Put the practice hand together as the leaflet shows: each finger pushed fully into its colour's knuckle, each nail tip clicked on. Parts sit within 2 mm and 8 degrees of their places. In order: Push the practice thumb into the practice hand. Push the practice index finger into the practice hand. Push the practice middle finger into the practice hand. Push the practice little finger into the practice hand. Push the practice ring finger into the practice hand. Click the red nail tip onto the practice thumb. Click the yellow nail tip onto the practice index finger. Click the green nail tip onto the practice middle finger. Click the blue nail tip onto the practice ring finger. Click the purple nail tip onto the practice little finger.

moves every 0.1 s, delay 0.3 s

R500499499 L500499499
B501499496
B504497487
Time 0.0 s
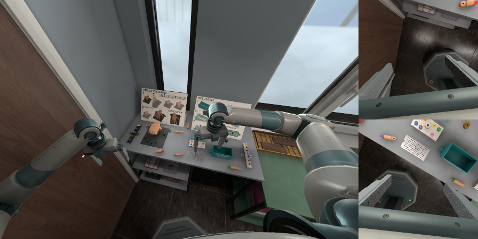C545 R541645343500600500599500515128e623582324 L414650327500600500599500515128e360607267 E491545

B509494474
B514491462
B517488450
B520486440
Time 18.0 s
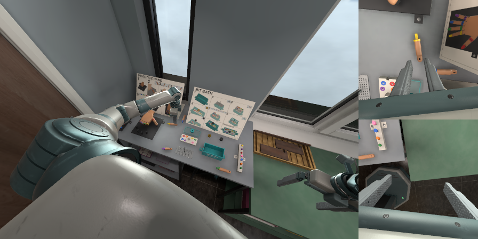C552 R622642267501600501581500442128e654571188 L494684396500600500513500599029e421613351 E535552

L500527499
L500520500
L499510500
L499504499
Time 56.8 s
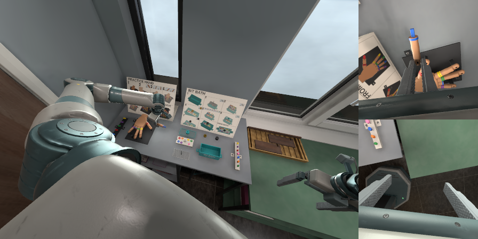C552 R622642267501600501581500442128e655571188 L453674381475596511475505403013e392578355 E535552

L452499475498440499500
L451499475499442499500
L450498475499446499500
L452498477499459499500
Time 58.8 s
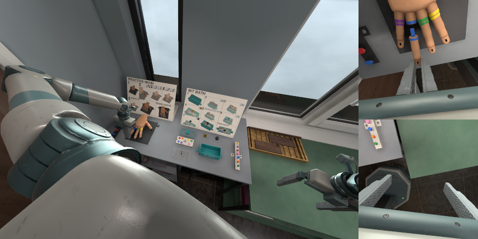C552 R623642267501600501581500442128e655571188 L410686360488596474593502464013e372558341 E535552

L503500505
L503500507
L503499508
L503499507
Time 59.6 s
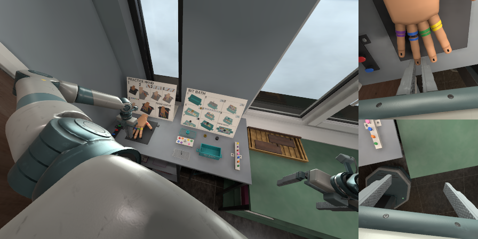C552 R623642267501600501581500442128e655571188 L411689364488596475593502464013e374563342 E535552

hold
hold
L500499500
L500499499501500500509
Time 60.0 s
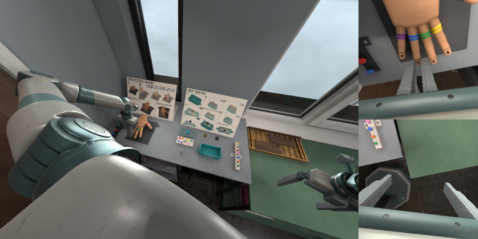C552 R623642267501600501581500442128e655571188 L412689365487596475593503463013e375564343 E535552

hold
L500499499500500500510
L500499499500500500503
hold
hold
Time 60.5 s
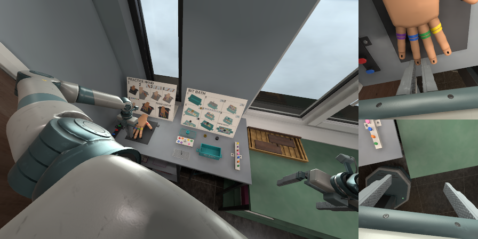C552 R623642267501600501581500442128e655571188 L412689365487596475593503463024e374563343 E535552

L500497499
L499489499
L498479500500499500500
L490472503501493500500
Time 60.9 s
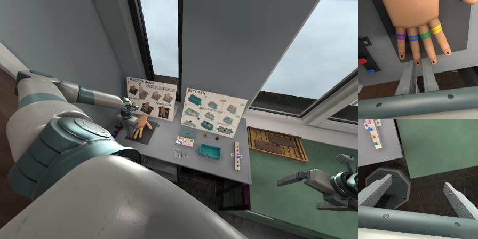C552 R623642267501600501581500442128e655571188 L412689365487596475593503463017e374563343 E535552

L482471508503484499509
L475479512505470498500
L472489514507457498500
L470497515508449499500
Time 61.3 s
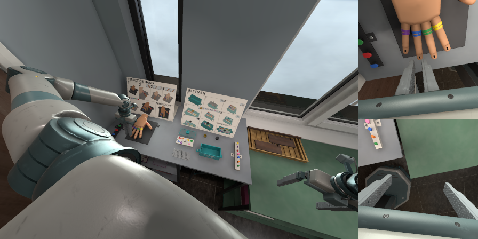C552 R622642267501600501581500442128e655571188 L409681366489596475596503471027e372556341 E535552

L470499516509446501500
L469499516509446503500e493483491
L469499517509446504500e494485491
L468499517509446505500e495491493
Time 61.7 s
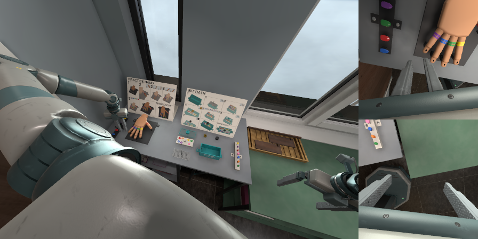C552 R623642267501600501581500442128e655571188 L400678371502598481598502520026e369548338 E535552

L467501515507447506500
L468509514506454506500
L470520512504464506500
L480530508502478504500
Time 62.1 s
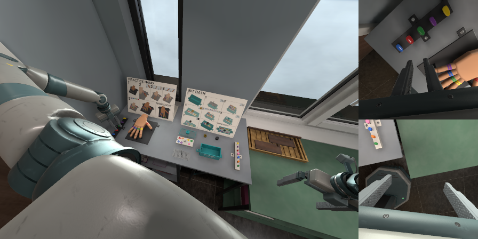C552 R623642267501600501581500442128e655571188 L387679378505600496557501582026e367542335 E535552

L490535503
L498530500
L500522499
L500511499
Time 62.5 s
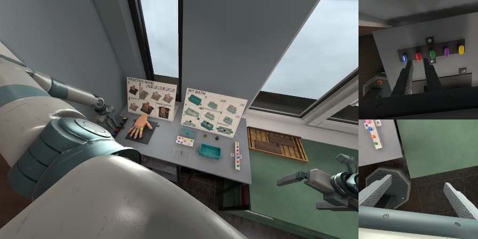C552 R623642267501600501581500442128e655571188 L379686382501600499528501596026e368546336 E535552

hold
hold
hold
L500499499500500500474
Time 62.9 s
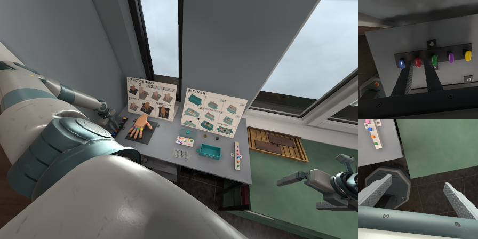C552 R623642267501600501581500442128e655571188 L379694382500600500527500596026e370554338 E535552

hold
hold
hold
L501497498
L501489498
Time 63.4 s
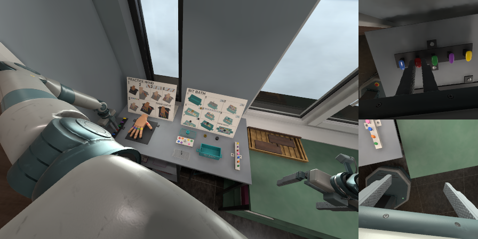C552 R623642267501600500581500442128e655571188 L379694382500600500527500596015e370554338 E535552

L501477499
L506463499500501500500
L515456499500504500500
L536462498500510500500
L556474499500516500500
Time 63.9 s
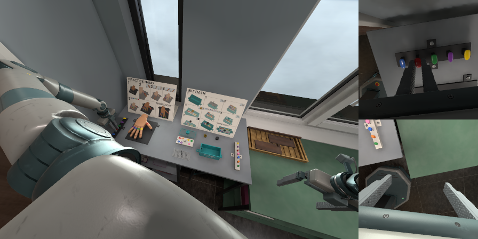C552 R623642267501600500581500442128e655571188 L379690382500600500527500596015e368549337 E535552

L571486499500521500500
L575491500500523500500
L577493499500523499500
L576493499500523499500
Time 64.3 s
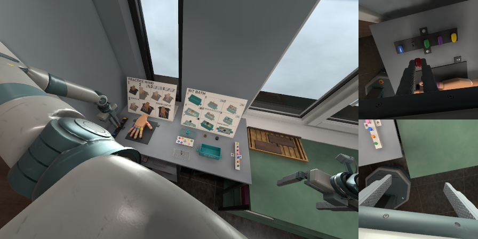C552 R623642267501600501581500442128e655571189 L393678382500600500540500592015e368544336 E535552

L575493498500522499500
L572493499500520500500
L563494499500515500500
L553495499500510500500
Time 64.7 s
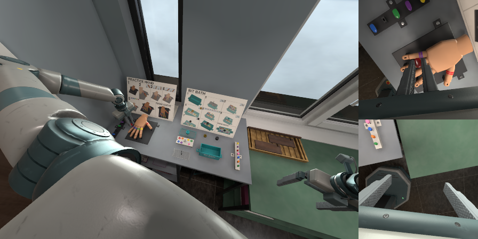C552 R623642267501600500581500442128e655571188 L420675382500600500564500577015e371554341 E535552

L539497499
L527497499
L514498499
L506498499
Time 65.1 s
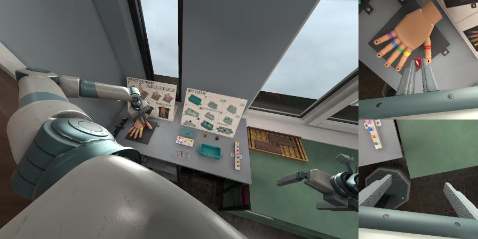C552 R622642267501600500581500442128e655571188 L440674382500600500576500565015e376563345 E535552

L502499499
hold
hold
hold
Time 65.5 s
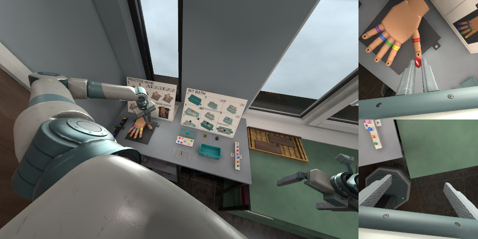C552 R622642267501600501581500442128e655571188 L447673382500600500577500564015e380567347 E535552

L500508499
L500516499500499500500
L500522498
L500522499501499500500
L499520499
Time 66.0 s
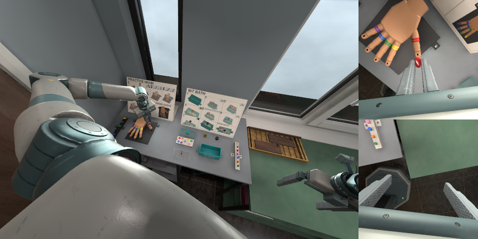C552 R622642267501600501581500442128e655571188 L448674382500600500577500564015e380567347 E535552

L500517499
L499513499
L500509499
L500507499
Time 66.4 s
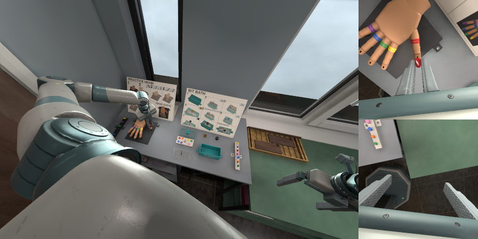C552 R622642267501600501581500442128e655571188 L448682382500600500577500564015e382572348 E535552

L500506499e504502503
L500506499
L499507499
L499508498
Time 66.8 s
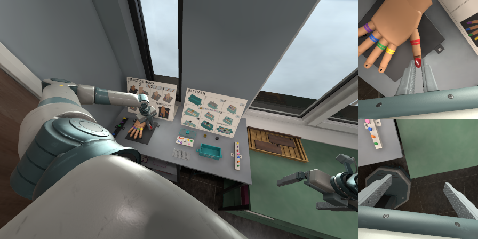C552 R622642267501600501581500442128e655571188 L448686382500600500576500564015e383574348 E535552

L499508498
hold
hold
hold
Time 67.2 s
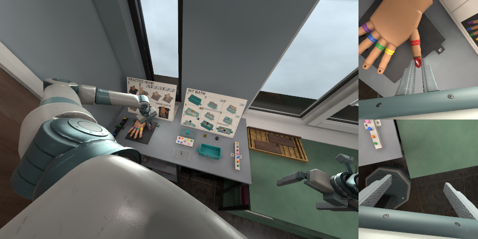C552 R622642267501600501581500442128e655572189 L447687382500600501576500565015e383575349 E535552

hold
L499502498
L499498498499501500500
hold
L499498499499501500510
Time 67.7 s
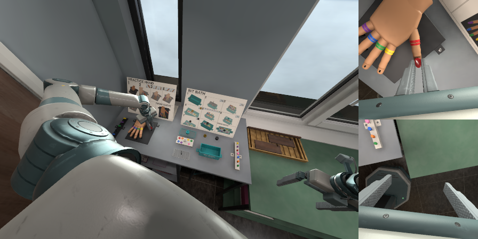C552 R622642267501600501581500442128e655572189 L447687382500600501576500565015e383575349 E535552

L499498499500500500504
L500498499
hold
L500497499
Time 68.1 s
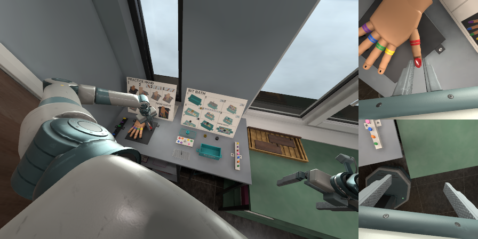C552 R622642267501600501581500442128e655571188 L447687381500600500577500564024e383574348 E535552

L499489500
L495480501
L484476507500499500500
L470478513500497500505
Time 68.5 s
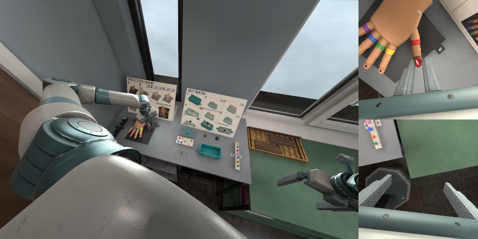C552 R622642267501600501581500442128e655571188 L447686381500600500577500564019e383574348 E535552

L455486520500492500500
L444493525500486500500
L438498528500481500500
L437499529500478500500
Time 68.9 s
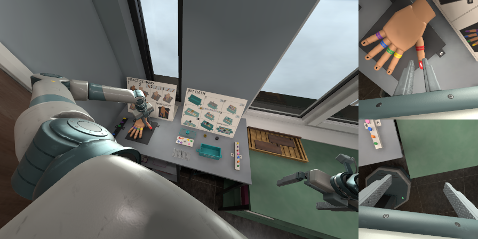C552 R622642267501600501581500442128e655571188 L438679386500600500574500567024e378566346 E535552

L437499529500477500500
L437498530501477500500
L437499530501478500500
L437500529501479500500
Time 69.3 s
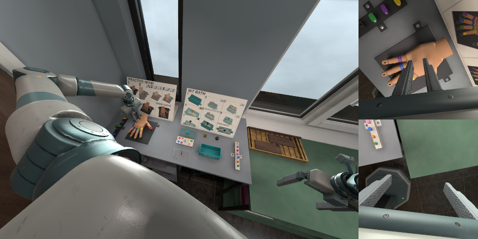C552 R623642267501600501581500442128e655571188 L419678395500600499558500581024e375561344 E535552

L444509525501483501500
L453520520501488501500
L472531512
L487535505
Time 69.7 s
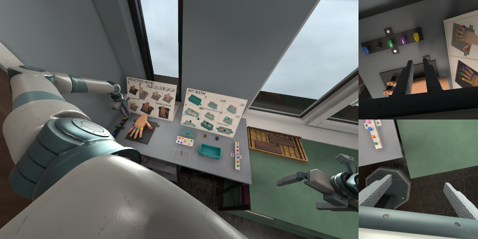C552 R623642267501600501581500442128e655571188 L394679407501600500532500595024e374560343 E535552

L498531500
L500522499
L500512499
hold
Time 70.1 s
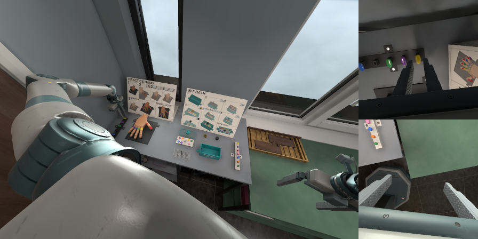C552 R623642267501600501581500442128e655571188 L387690411501600500527500596024e377568344 E535552

hold
L501499498500500500500
hold
L501499499500500500476
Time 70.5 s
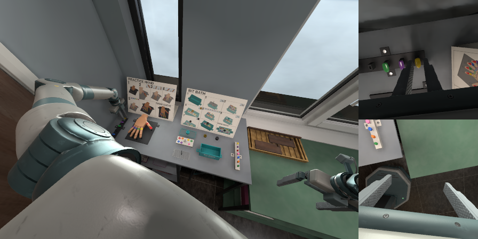C552 R623642267501600501581500442128e655571188 L387694411500600500527500596024e379573345 E535552

hold
L500498499
hold
L500497498
L500489498
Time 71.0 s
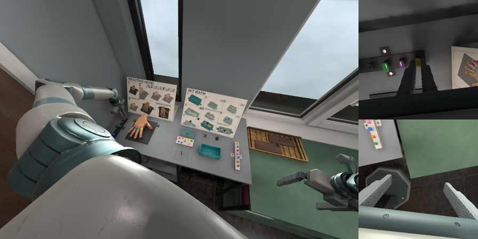C552 R623642267501600500581500442128e655571188 L387694411500600500527500596013e380573345 E535552

L500478498
L503464496500503500500
L508457490500508500500
L521462476500521500500
L535472460499533500500
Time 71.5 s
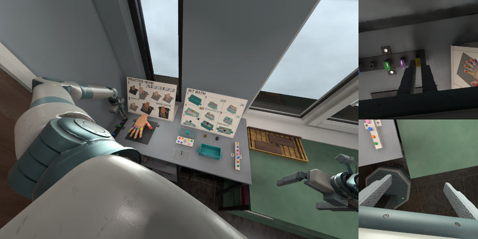C552 R623642267501600500581500442128e655571188 L387690411500600500527500596013e377567344 E535552

L545484449499542499500
L548489444499546499500
L550493443499548499500
L550494443499549500500
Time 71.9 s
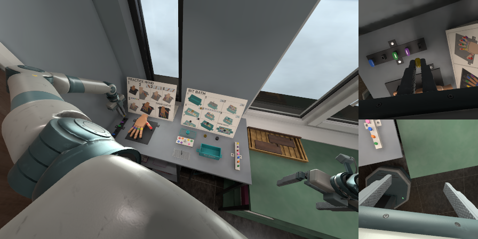C552 R623642267501600500581500442128e655571188 L396678402499600501553500585013e371554340 E535552

L549494445499547500500
L546494448499542500500
L541495454499531499500
L534496461499520499500
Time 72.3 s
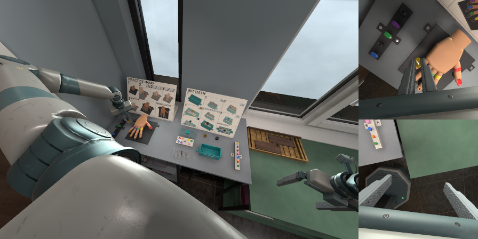C552 R623642267501600500581500442128e655571188 L413675382499600501591500541013e369548339 E535552

L525497471
L516497480
L509498489
L504499494500500500500
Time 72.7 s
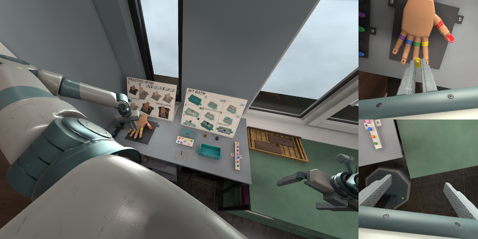C552 R623642267501600500581500442128e655571188 L425674368500600500600500507013e369549339 E535552

L502499497
hold
hold
hold
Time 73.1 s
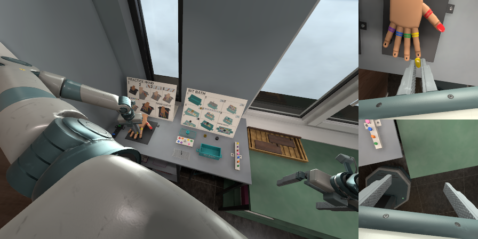C552 R623642267501600501581500442128e655571188 L430673363500600500600500504013e370550339 E535552

L500508499
L500516499
L500522498
L500522499
L500520499
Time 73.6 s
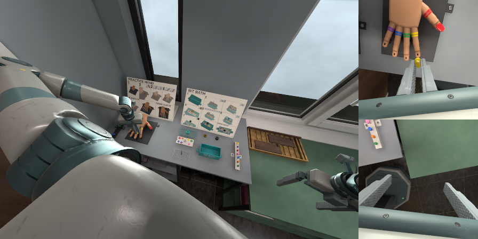C552 R623642267501600501581500442128e655571188 L430675363500600500600500504013e370552340 E535552

L500517499
L500513499
L500510499
L500507499
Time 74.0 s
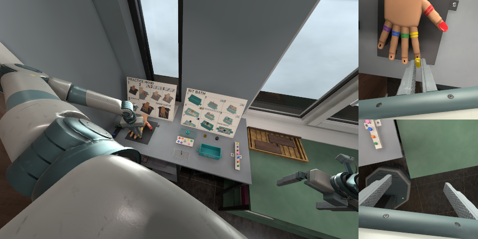C552 R623642267501600501581500442128e655571188 L430682362500600500600500504013e371557340 E535552

L499506499
L499505499
L499507499
L499507499
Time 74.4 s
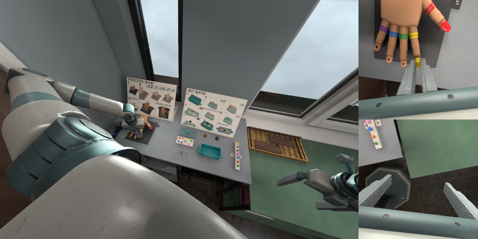C552 R623642267501600501581500442128e655571188 L430686363500600500600500504013e372560341 E535552

L499508499
hold
hold
hold
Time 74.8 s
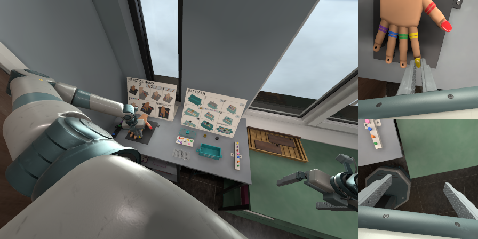C552 R623642267501600501581500442128e655572189 L430688363500600500600500504013e372561341 E535552

L499502499
L499498499
hold
L499498499500500500510
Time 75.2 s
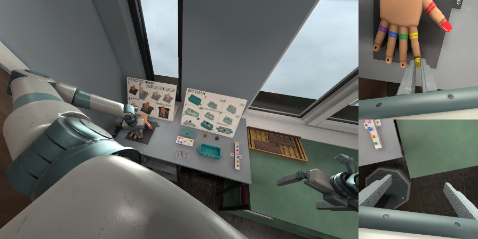C552 R623642267501600501581500442128e655572189 L430688363500600501600500504013e372562342 E535552

L500498499500500500505
hold
hold
L500497499
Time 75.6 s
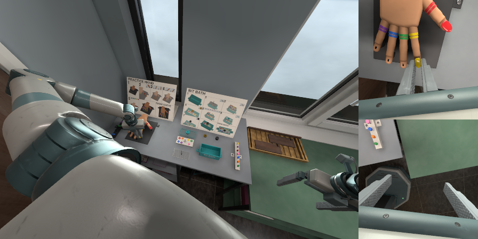C552 R623642267501600501581500442128e655571188 L430687363500600500600500504023e372561341 E535552

L499489500
L495479501500499500500
L484475508500496500500
L471478516500490500506
